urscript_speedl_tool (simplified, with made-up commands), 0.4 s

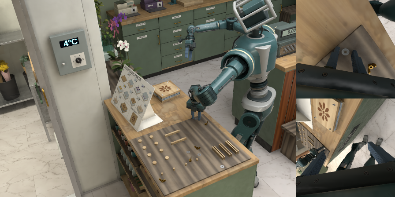R 216 964 2029, -18 82 -55, 30 57 76, 110. L 208 1153 1534, 1 100 1, 86 0 -52, 32. Base. Camera 2034, -5 54 84, 100 9 0

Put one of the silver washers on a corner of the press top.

right: speedl(in_tool([0.000, 0.000, 0.000, 0.00, 0.00, 0.00]), a=5)
right: rq_move(0)
left: speedl(in_tool([0.000, -0.001, -0.001, 0.01, 0.00, 0.00]), a=5)
left: rq_move(189)
set_base([0.000, 0.000, 0.000])
